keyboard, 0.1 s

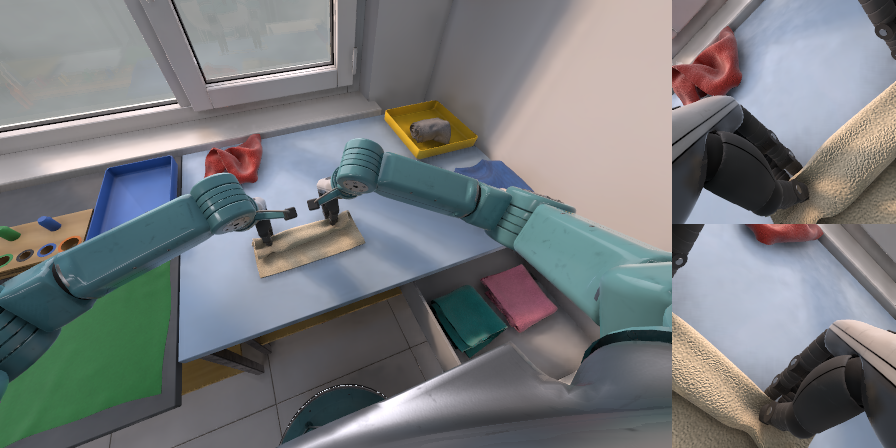R -14 472 361, 0 99 -16, -39 15 91, 3, tips 16 32 125, 21 48 125, 3 51 126. L -157 473 305, 9 99 -12, 29 -14 -95, 6, tips 15 -31 125, 20 -51 126, 3 -52 126. Base. Head -20 54. Camera 1203, 0 81 58, 100 0 0

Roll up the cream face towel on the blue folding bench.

R> x3 L> x5
